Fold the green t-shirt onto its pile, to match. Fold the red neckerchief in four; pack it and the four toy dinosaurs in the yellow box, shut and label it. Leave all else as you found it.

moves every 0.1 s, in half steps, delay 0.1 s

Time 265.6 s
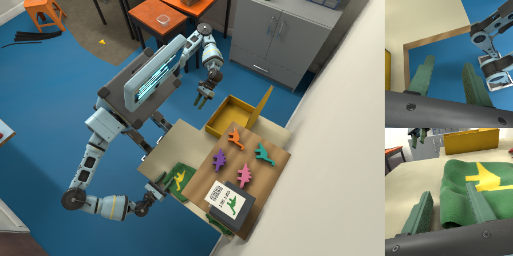C563 R458793327563503578578489438048e357753292 L497785431449561439449535578040e509739539

hold
R498502499
R496502495
R493500489
R491500488
R493496489
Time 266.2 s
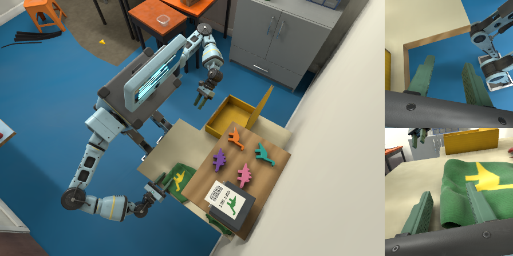C563 R457793326563503578578489438048e356753292 L497785431449561439449535578040e509739539

R495490491
R496482495
R500476500
R505480506
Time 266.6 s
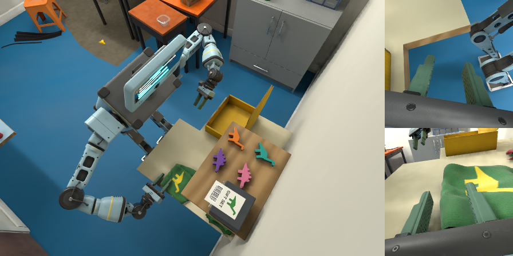C563 R456789324563503578578490438048e355751292 L497785431449561439449535578040e509739539

R507488511
R509496515
R510504513
R507510508
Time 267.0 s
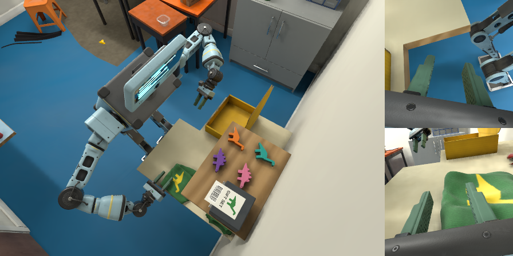C563 R458788327563503578578490438048e355751292 L497785431449561439449535578040e509739539

R502516504
R500518500
R500518500
R500514500
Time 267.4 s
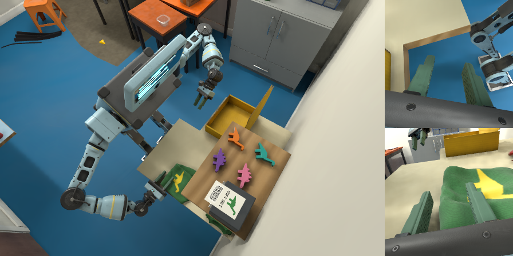C563 R458792327563503578578490438048e357753292 L497785431449561439449535578040e509739539

R500510500
R500506500
hold
hold
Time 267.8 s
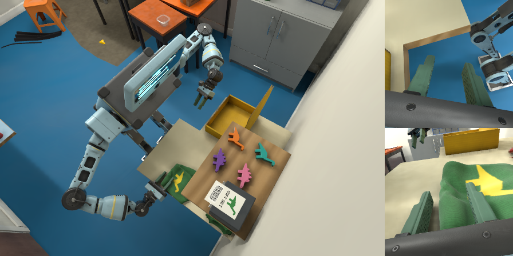C563 R458793327563503578578489438048e357753292 L497785431449561439449535578040e509739539

R501500498500500500495
R504500498500500500491
R505500496
R505502496502500501494
R505502496
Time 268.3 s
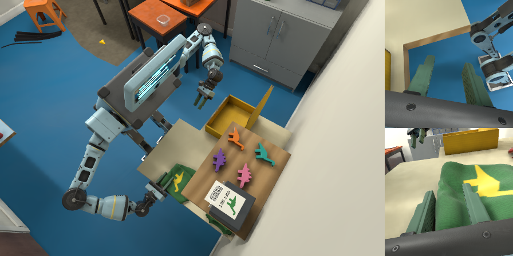C563 R459793327563503578578489438034e358754292 L497785431449561439449535578040e509739539

R502500497500500500495
R504500495
R505502496500500500495
R505502496
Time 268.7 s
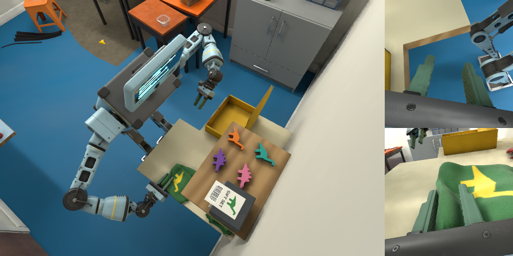C563 R460793326563503578578489438024e359754292 L497785431449561439449535578040e509739539

R504500495500500500495
R504500495
R505502496500500500494
R505502496
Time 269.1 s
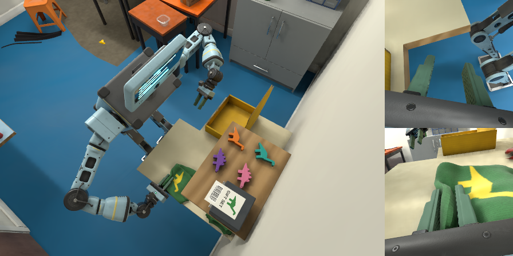C563 R461793325563503578578489438015e359755291 L497785431449561439449535578040e509739539

R504502495500500500495
R505502494
R506502495
hold
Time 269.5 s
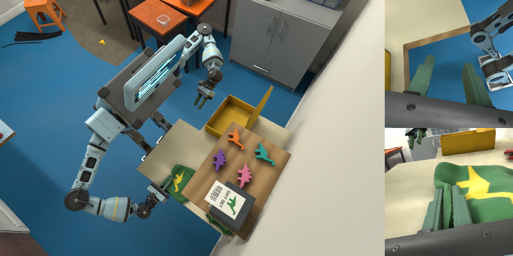C563 R461793325562503578578489438011e360755291 L497785431449561439449535578040e509739539

hold
R500502500500500500494
R500502500500500500494
hold
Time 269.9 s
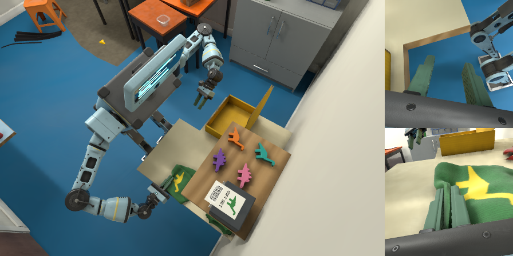C563 R462792325562503578578489438008e360755291 L497785431449561439449535578040e509739539

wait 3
R501492498497500498500
R502482497495500494500
R502470497491500488500
R504460498487500485500
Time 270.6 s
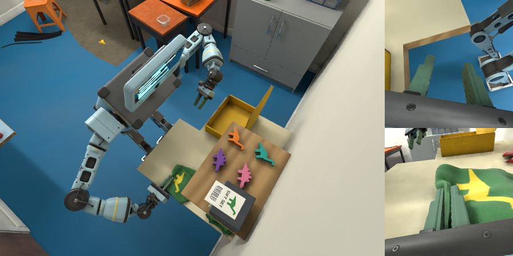C563 R462790324562503578577485439008e359754291 L497785431449561439449535578040e509739539

R508454496487500485500e497480498
R508454496490498487500
R509456495492498491500
R511458493493500492500
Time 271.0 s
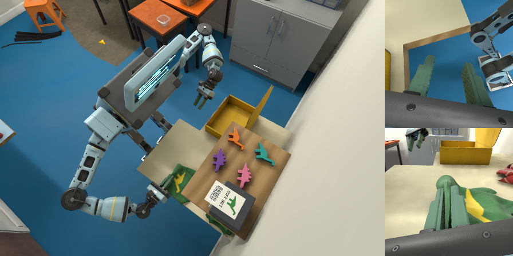C563 R464780323562504578576472441008e359750291 L497785431449561439449535578040e509739539

R513458493495500491500
R515458491495500491500
R516458492496500495500
R516458492497500498500
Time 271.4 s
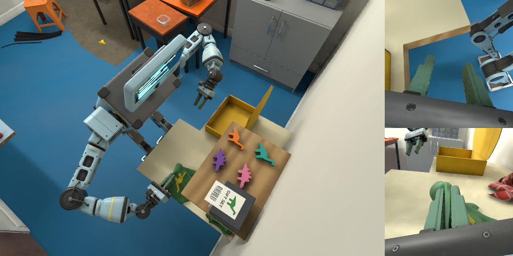C563 R467771322563503578574465442008e359749290 L497785431449561439449535578040e509739539

R517458491498502499500
R520458490502502501500
R521458489505502504500
R521458489505502504500
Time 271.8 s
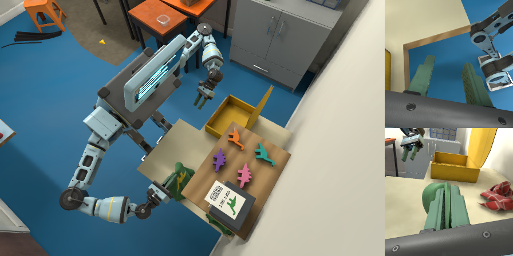C563 R471762320563503578573465442008e362747289 L497785431449561439449535578040e509739539

R519460489503504502500
R517464491502504504500
R516466489504508505500e501486498
R514468488505514504500e494484501
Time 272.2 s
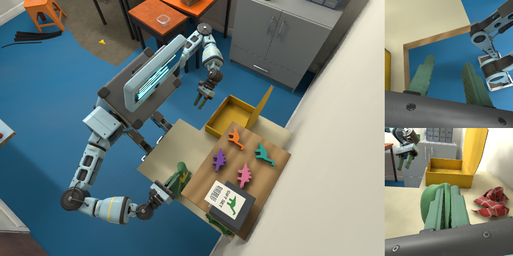C563 R475754317565504576573469439008e364745289 L497785431449561439449535578040e509739539

R511470486506520505500
R511470483506522505500
R509472482506524505500
R508478483506524505500
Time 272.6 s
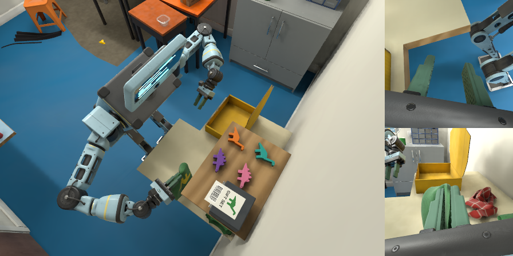C563 R478747314576503565564474427008e360742290 L497785431449561439449535578040e509739539

R508486483506524505500
R509492482505524504500
R508496481502524501500
R508496481500524500500
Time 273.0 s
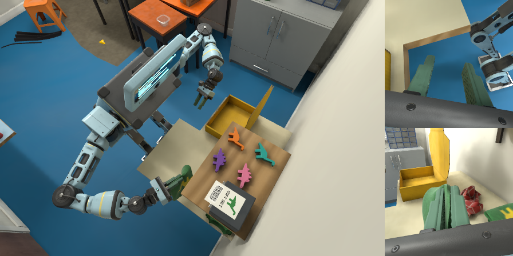C563 R480744309587503549548479415008e356741291 L497785431449561439449535578040e509739539

R505498481500526500500
R503498480500526500500
R504498478500526500500
R506498479500524500500
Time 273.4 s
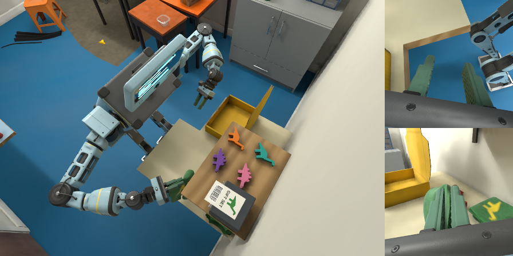C563 R481744306594504534534479408008e352741293 L497785431449561439449535578040e509739539

R505500481500524500500
R504500478500526500500
R504498478500526500500
R504498478500524500500
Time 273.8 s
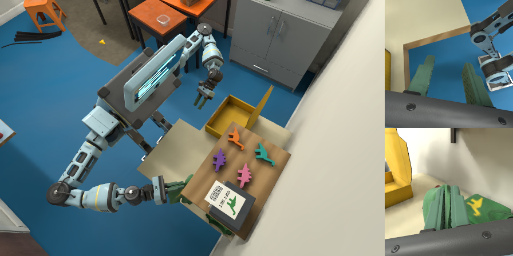C563 R482743301599504515516479403008e351739293 L497785431449561439449535578040e509739539

R504498478500524500500
R504500478500526500500
R506502476500526500500
R507502478500526500500
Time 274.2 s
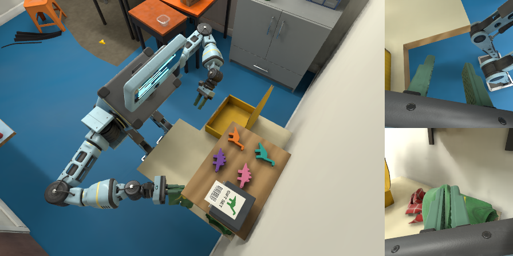C563 R483743296600503497497479402008e352736293 L497785431449561439449535578040e509739539

R507500478500524500500
R509500479499524502500
R510500477499526502500
R511500476497526500500
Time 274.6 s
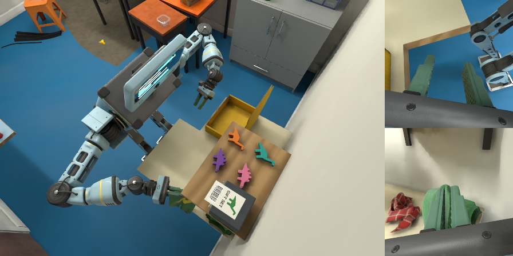C563 R484743291598504478480478405008e356735291 L497785431449561439449535578040e509739539

R511500476500526500500
R511500476500526500500
R514500475497524500500e540488488
R515500474497524500500e544486489
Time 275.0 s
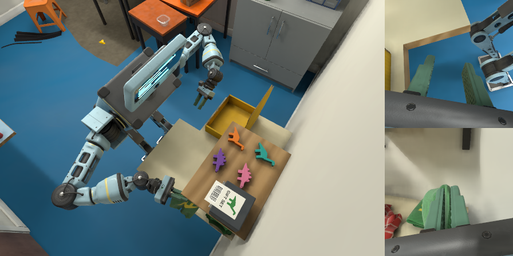C563 R487743286592504460462477410007e364734288 L497785431449561439449535578040e509739539

R514498475500526500500
R514500475500526500500
R513500480499520502500
R508502486499514502500
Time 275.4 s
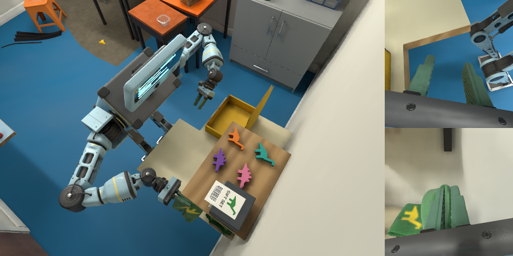C563 R490743280583503444446476419007e373732287 L497785431449561439449535578040e509739539

R503500492
hold
hold
hold
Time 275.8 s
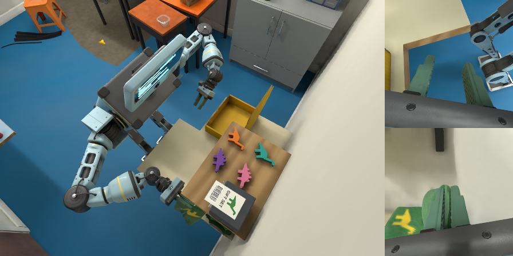C563 R491743279580504441443476421007e375731286 L497785431449561439449535578040e509739539

hold
hold
hold
hold
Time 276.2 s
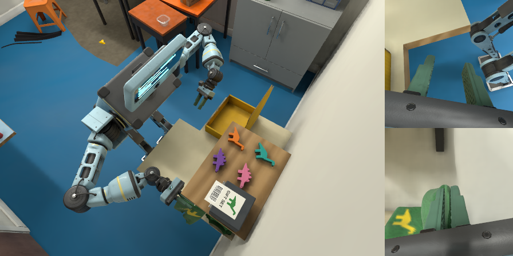C563 R491743279580504441443476421007e375731286 L497785431449561439449535578040e509739539

hold
hold
hold
hold
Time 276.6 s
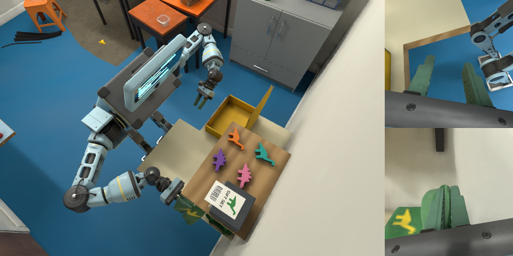C563 R491743279580504441443476421007e375731286 L497785431449561439449535578040e509739539

hold
hold
hold
hold
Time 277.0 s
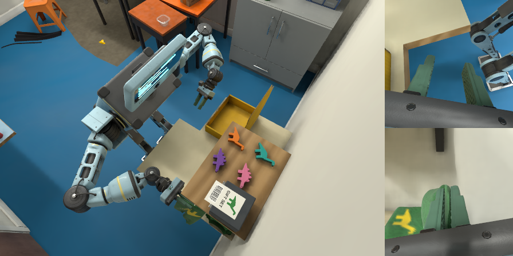C563 R491743279580504441443476421007e375731286 L497785431449561439449535578040e509739539

hold
hold
R509500495498502499500
R520498488497502498500
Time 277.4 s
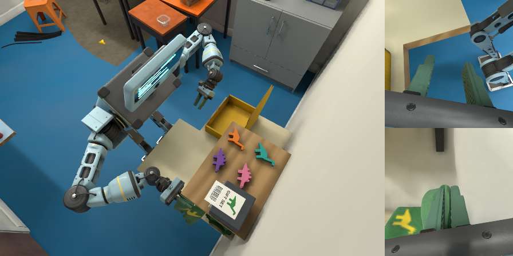C563 R492743279580503440443476422007e376732286 L497785431449561439449535578040e509739539

R532498482494500498500
R537498478491500498500
R541500476491500498500
R542500479491500498500e537496498
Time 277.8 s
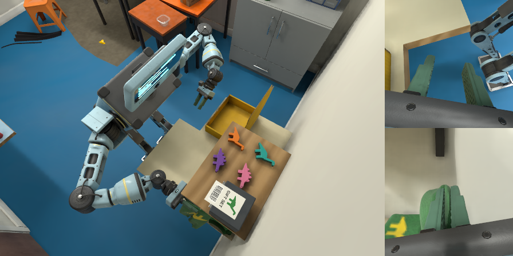C563 R499743274580499440442472423007e382732286 L497785431449561439449535578040e509739539

R542498479492500497500e538496499
R540496481492500497500e536502500
R543500480e542500502
R544500479496502499500
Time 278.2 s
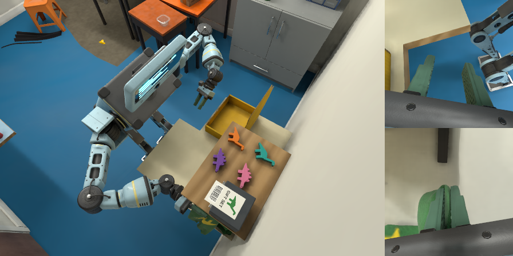C563 R509743269580494441442469425007e391732286 L497785431449561439449535578040e509739539

R546502480496500499500
R546502483496500499500
R539502489496500499500
R530504498494500501500
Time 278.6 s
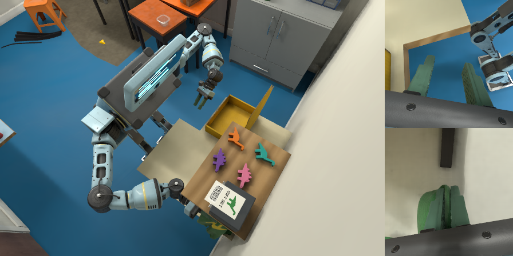C563 R519743266580492441442467426007e400733287 L497785431449561439449535578040e509739539

R521506506492502504500
R515512514491502508500
R514518518490502510500
R515520519490502510500
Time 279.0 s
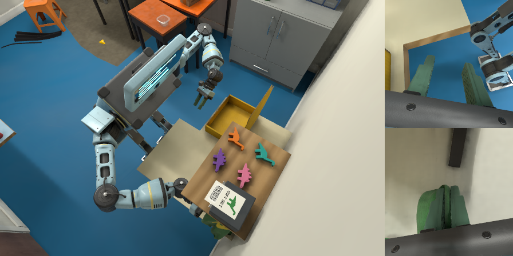C563 R522745268580492441443459429007e405733288 L497785431449561439449535578040e509739539

R515522519490502510500
R515522519490500510500
R515520519491500511500
R514520518493502509500
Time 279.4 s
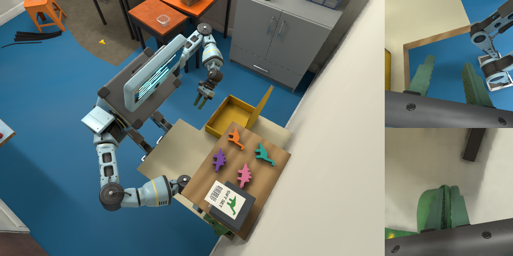C563 R526750273580494441446450432007e409733289 L497785431449561439449535578040e509739539

R514520518493502509500e522494507
R514520518491500511500
R511514516493500509500
R509512512495500506500
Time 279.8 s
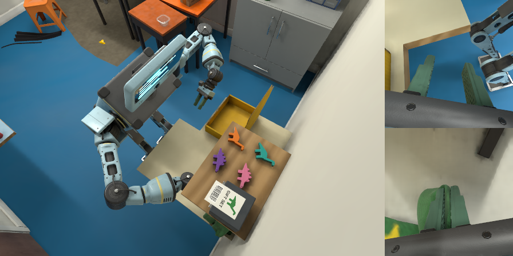C563 R529754276580496441450442436007e414733290 L497785431449561439449535578040e509739539

hold
hold
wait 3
R502504504499500502500
R505508509498500503500
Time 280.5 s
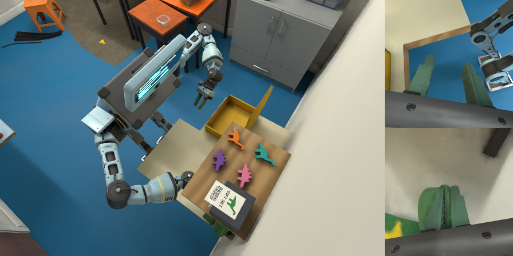C563 R529755277580497441450441436007e415733291 L497785431449561439449535578040e509739539

R509512512498500506500
R512514514498500506500
R511516516497500508500
R511518516497500508500
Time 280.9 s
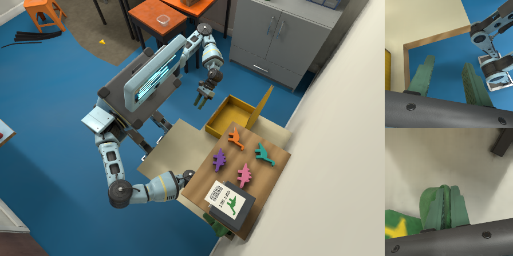C563 R531758280581499441453438437007e418733292 L497785431449561439449535578040e509739539

R513516515497500508500
R513518515497500508500
R511518516497500508500
R511518516497500508500
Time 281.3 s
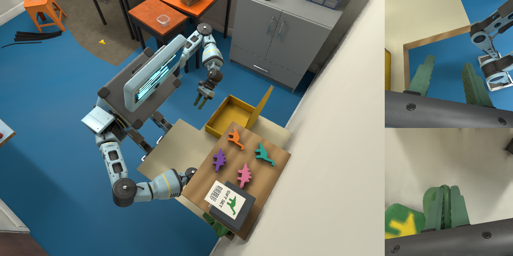C563 R534762283581502441457434439007e422734293 L497785431449561439449535578040e509739539

R511516516497500508500
R511518516498500506500
R510518513498500506500
R512520514497500508500
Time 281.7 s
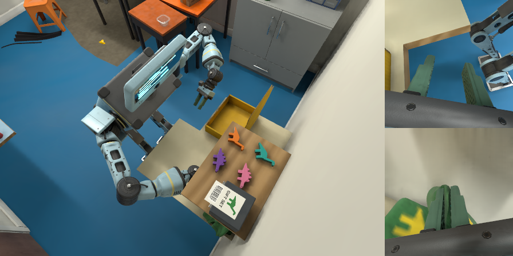C563 R536765287580505441460431440007e425734295 L497785431449561439449535578040e509739539

R512518514497500508500
R511518516498500506500
R511518516498500506500
R512518514498500506500
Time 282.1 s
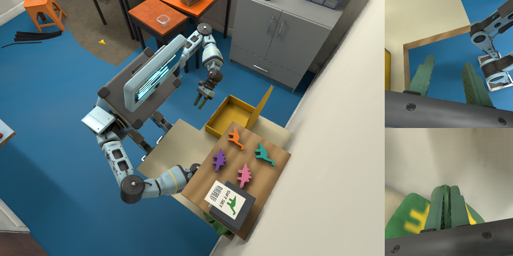C563 R539770290580508441463428441007e429736297 L497785431449561439449535578040e509739539

R512518514497500508500e519496512
R511518516497498508500
R511516516498498506500
R511518516499500507500
